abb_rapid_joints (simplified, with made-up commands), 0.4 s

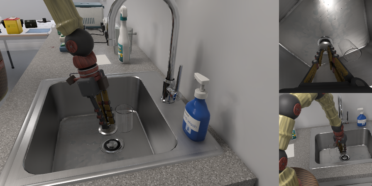R joints 31 47 35 74 0 10 -1, 607 -345 105, 21 -12 -97, 51 86 0, 19. Torso joints 401. Camera 576 -904 524, 23 85 -48, 97 -25 2
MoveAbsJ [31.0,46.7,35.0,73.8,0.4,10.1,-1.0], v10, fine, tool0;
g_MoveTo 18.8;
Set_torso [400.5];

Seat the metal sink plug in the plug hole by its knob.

MoveAbsJ [31.2,55.4,32.6,69.0,1.2,8.0,-1.5], v150, fine, tool0;
g_MoveTo 7.5;
